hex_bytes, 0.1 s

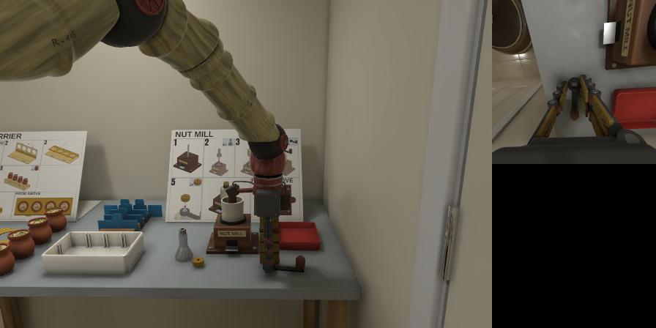R 45 419 749, 1 100 0, 10 0 100, 27. Camera 444, 0 25 97, 100 2 0

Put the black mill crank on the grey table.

800800800800800800DDF
